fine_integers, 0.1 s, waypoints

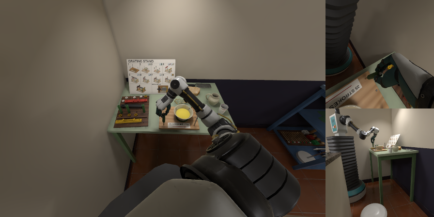R 396 -305 998, -1 0 -100, 13 99 0, 11, tips 16 32 124, 24 57 125, 7 59 126, -10 43 56, -22 42 51. Base. Head -36 49. Camera 53 -51 1548, 53 -38 -75, -59 -81 0
39635,-30525,99829,-2034,-31294,-33,1101,1637,3200,12431,2356,5722,12524,668,5880,12558,-1011,4320,5594,-2166,4171,5113,0,0,0,-6264,8512

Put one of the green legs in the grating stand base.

39635,-30525,95429,-2223,-31315,-29,0,1756,5503,11644,2139,4721,12120,561,4758,12046,-1024,4351,5569,-2098,4087,5196,-9,11,3,-6232,8512
